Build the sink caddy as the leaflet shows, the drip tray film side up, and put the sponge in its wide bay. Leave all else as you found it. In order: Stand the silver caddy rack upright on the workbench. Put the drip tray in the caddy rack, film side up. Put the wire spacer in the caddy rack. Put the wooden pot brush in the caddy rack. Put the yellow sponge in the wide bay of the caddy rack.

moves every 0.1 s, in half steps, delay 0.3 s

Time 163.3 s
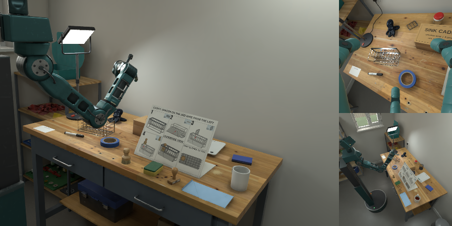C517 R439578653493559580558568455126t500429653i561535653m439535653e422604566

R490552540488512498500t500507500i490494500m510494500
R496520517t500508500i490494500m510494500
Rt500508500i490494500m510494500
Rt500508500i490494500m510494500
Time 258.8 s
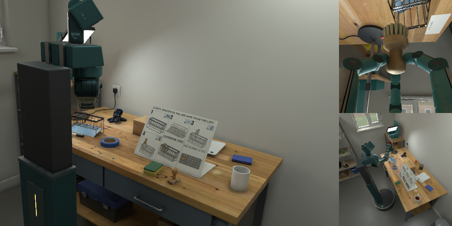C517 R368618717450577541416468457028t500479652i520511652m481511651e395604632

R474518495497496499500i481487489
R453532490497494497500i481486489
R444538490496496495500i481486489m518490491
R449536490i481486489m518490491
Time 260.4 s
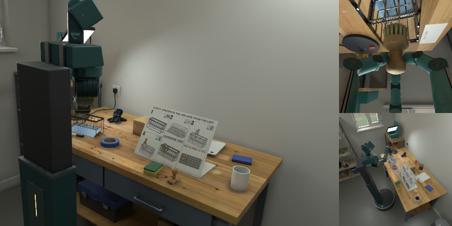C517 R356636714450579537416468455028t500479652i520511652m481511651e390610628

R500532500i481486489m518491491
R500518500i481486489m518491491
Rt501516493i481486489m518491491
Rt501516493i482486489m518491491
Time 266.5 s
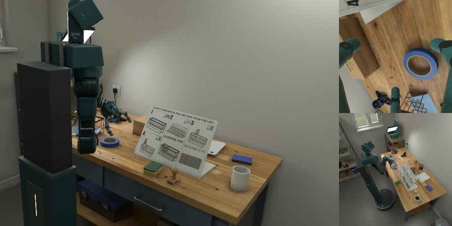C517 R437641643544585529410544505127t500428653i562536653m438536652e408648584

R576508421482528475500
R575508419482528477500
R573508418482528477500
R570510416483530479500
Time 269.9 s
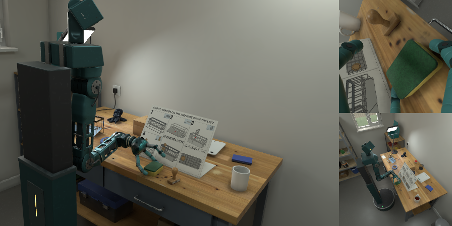C517 R493666582574556462450583525117t500435653i559534653m443533652e411653550

Rt500504500i496498500
Rt500499500i496498500
Rt500501500
Rt500501500
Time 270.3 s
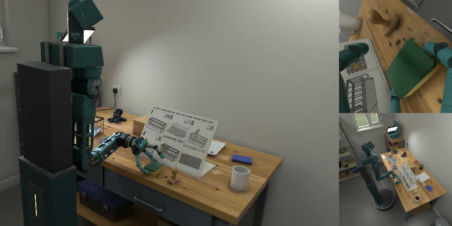C517 R493666582574556462450583525102t500442653i552530653m449530652e411653550

Rt500501500m505497500
Rt500503500i494496500m507496500
Rt500501500i497498500m502499500
Rt500502500i495497500m505497500
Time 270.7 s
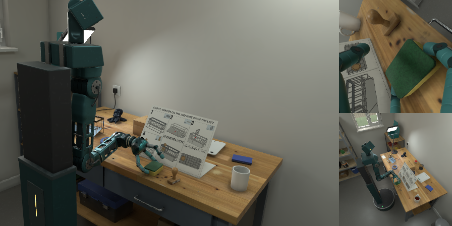C517 R493666582574556462450583525100t500444653i551530653m450529652e411653550

Rt500499500i498499500m501500500
Rt500501500i496498500m504498500
Rt500499500i497498500m501500500
hold
Ri496498500
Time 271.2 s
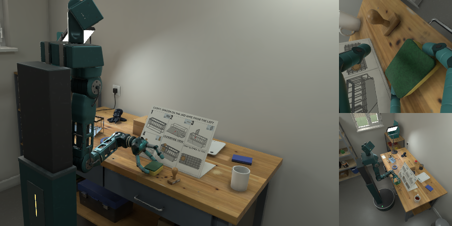C517 R493666582574556462450583525097t500445653i550529653m451528652e411653550

Rm502499500
R500498500m503498501
R500486500i496497500
R500470500i495497500m504498501
R500454500m505497500
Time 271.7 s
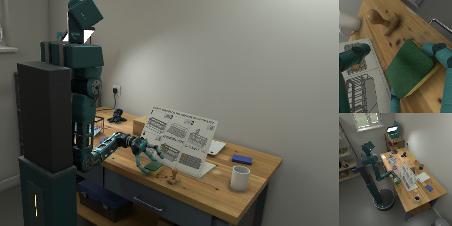C517 R493666582574556462450583525098t500445653i550529652m450529652e411653550

R500446500
R502436499
R502432499
R500454500
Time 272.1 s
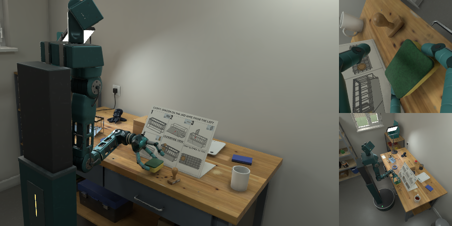C517 R493660582574556462450583525096t500444653i549528652m450529653e411653551

R500482500i496497500m505497499
hold
hold
hold
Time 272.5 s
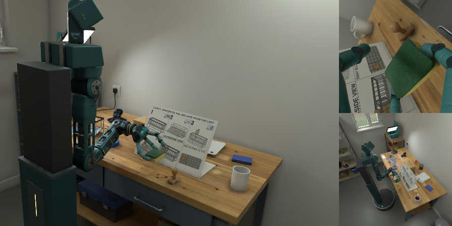C517 R493649582573556462450583526096t500444653i549528653m451528653e413653554

R475488534493492509500
R452478568488482518500
R438472587485476523500i495497499m503498500
R435476586484476526500
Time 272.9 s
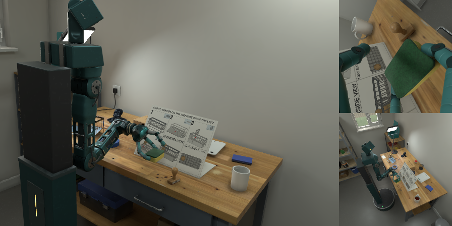C517 R493648582574556462450583525095t500444653i548528653m453527652e413653554

R432478583487474527500
R429482582489472526500i496498500
R428484580491472525500
R426484581492472524500
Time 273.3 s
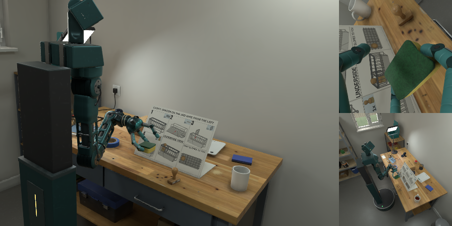C517 R482643598570563467436577510094t500444653i547527652m453527652e416653563

R426486581494472524500i497498501m503498501
R426486579494470524500
R426486579494470524500m503498501
R425486577496470523500m503498500
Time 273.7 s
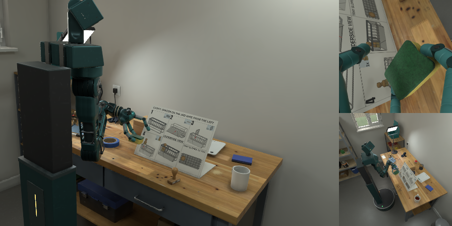C517 R467640614565572475424565491094t500444653i547527652m452527652e415651576

R425484577497470520500
R427484576497470519500
R428482578497470519500
R428482578498470518500
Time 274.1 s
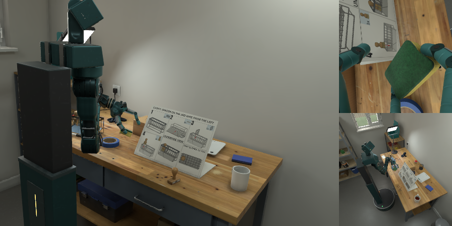C517 R452638631557581485419551472095t500444653i548528653m452528653e411647589

R428480580498470518500i497498499
R430480579498470516500m504498499
R431480581500470515500
R433482580500472515500
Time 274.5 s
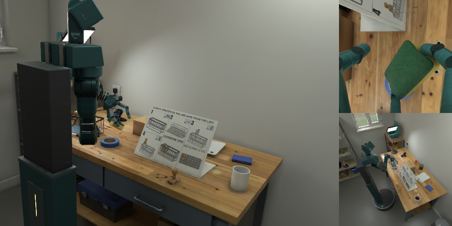C517 R436634647548587494421540454095t500444653i548528653m451528653e405641600

R433482582500472515500
R434484584499472513500
R434488584500472515500i497498500
R434492584498472516500
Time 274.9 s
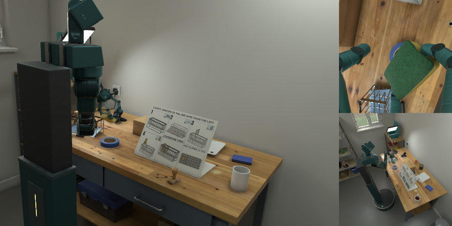C517 R422631664539592501429531437095t500444653i548528652m452528652e399633611

R435496586498474518500
R435502586499474520500
R437510585499476524500i497498501
R435518581498476527500
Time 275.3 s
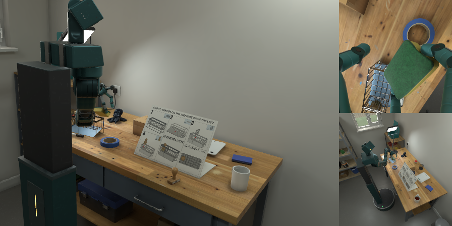C517 R408628681530595506440523424095t500444653i548528652m452528652e395623620

R436524579497478529500
R442528570497482529500m504498501
R464520544498490522500
R486510518
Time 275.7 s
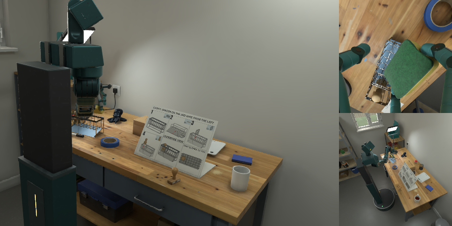C517 R394630698514599507451513414095t500444653i549528653m452528652e393612627

hold
hold
R502500499502500499500i496498500
Ri496498499
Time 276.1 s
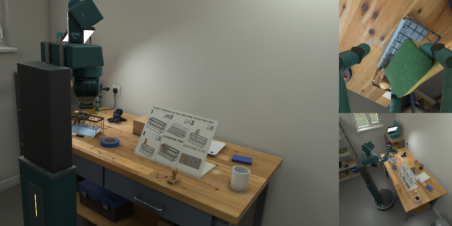C517 R385634708499600504458503410095t500444653i548528653m452528653e394605632

Rm503498499
hold
hold
R500518496502498499500
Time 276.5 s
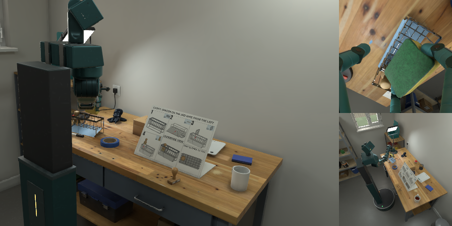C517 R385634708499600505458505410095t500444653i548528653m452528653e394605632

R500538494504498500500
R497554493
R499554496503498501500
R499556498
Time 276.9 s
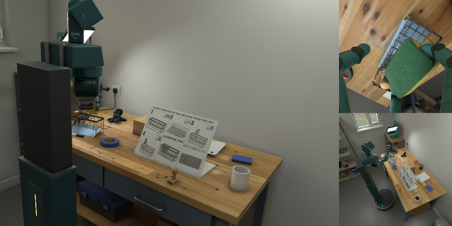C517 R386635708499600506458505409095t500444653i548528652m452528652e394606631

R500552500
R500546500
R500540500m503498500
R499528498
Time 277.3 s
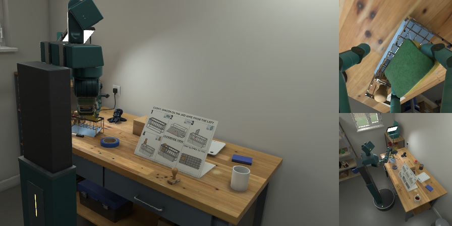C517 R385644707499600508459507409095t500444653i548528652m452528652e395613627

hold
R500500500
hold
Ri496498501m503498501
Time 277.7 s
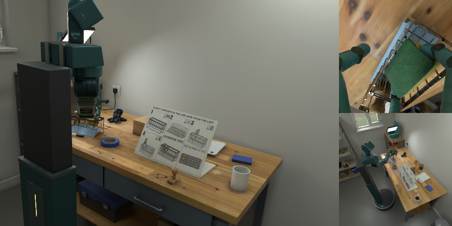C517 R385654707499600507459506409095t500444653i548528652m452528652e396616626

hold
Rt500496500i501500501m499500501
Rt500490500i507504500m494504500
Rt500490500i510505500m491505500
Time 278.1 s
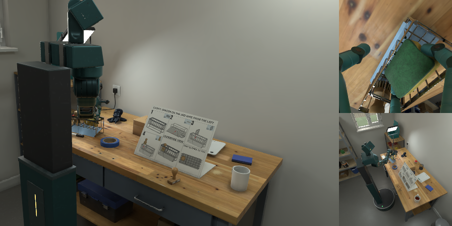C517 R385654707499600508459507409095t500444653i548528653m451528653e396616625

Rt500493500i509505500m492505500
hold
Ri501501499m499501499
hold
